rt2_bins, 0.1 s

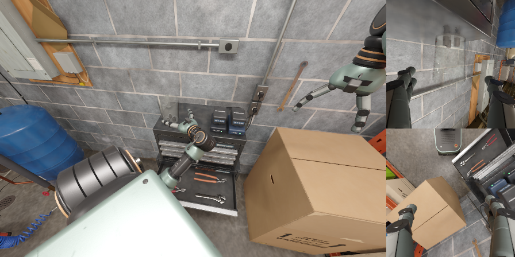R 623 11 1341, 0 0 -100, 0 100 0, 126, tips 0 -75 146, 12 74 147, -12 74 147. L 420 498 1174, 21 97 -16, -98 21 0, 126, tips 0 75 145, 12 -74 147, -12 -74 147. Camera 112 61 1583, 51 53 -68, 72 -69 0

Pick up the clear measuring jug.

0 128 128 128 128 128 128 0 128 128 128 128 128 128 128 128 128 129 131 128 128 128 128 0 128 128 128 128 128 128 128 128 128
